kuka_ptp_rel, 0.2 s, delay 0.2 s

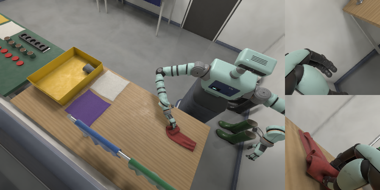R joints 24 67 -29 110 114 -18 -44, 518 -215 820, 38 43 -82, 55 61 57, 5, tips 13 33 103, 17 50 104, 3 52 104. L joints 89 93 -69 129 92 -78 88, 493 269 972, 0 -1 -100, -100 0 0, 40, tips 13 -13 104, 18 -66 105, 3 -66 105. Torso joints 177. Base. Camera 968 -366 1832, -50 -17 -85, -46 88 10

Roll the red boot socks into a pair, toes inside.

R: PTP_REL {A1 9.60, A2 5.13, A3 -10.07, A4 1.03, A5 -5.28, A6 -0.19, A7 10.44}
R: GRIP(0.0)
R: SET_thumb({thumb_x -1.0, thumb_y -2.0, thumb_z 1.1})
R: SET_index({index_x 0.3, index_y 1.1, index_z 0.0})
L: PTP_REL {A1 0.07, A2 0.07, A3 0.05, A4 0.04, A5 0.11, A6 -0.05, A7 -0.01}
L: GRIP(40.4)
